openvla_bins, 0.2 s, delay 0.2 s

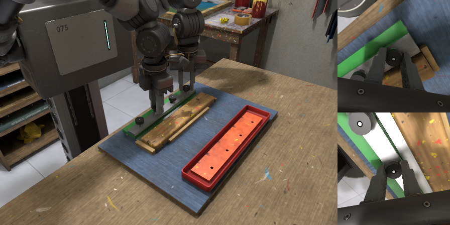R -35 -16 779, 1 81 59, 54 49 -68, 24. L 59 -87 872, 1 81 59, 100 -4 3, 24. Camera 507, -2 -81 -59

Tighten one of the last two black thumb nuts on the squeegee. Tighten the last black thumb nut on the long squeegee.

128 128 128 129 162 153 1 128 128 128 129 162 153 1
